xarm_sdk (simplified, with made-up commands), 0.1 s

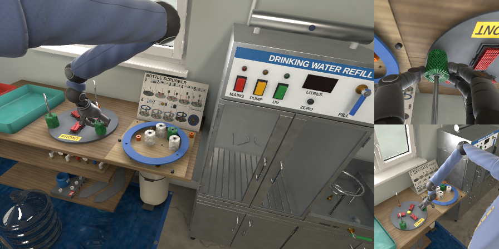R 748 -208 93, 46 -10 -88, 19 98 -1, 47, tips 0 -35 176, 15 33 178, -15 34 178. Base. Camera -155 -596 760, 82 -8 -57, -1 -99 11
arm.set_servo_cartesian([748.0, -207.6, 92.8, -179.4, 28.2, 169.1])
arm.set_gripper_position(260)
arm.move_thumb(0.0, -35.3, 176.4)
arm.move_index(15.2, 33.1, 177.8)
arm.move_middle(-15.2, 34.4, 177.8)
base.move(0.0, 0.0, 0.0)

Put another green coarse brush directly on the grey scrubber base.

arm.set_servo_cartesian([747.8, -207.3, 81.8, -179.7, 28.3, 169.1])
arm.set_gripper_position(177)
arm.move_thumb(0.0, -27.8, 174.4)
arm.move_index(15.2, 27.1, 176.3)
arm.move_middle(-15.2, 28.4, 176.4)
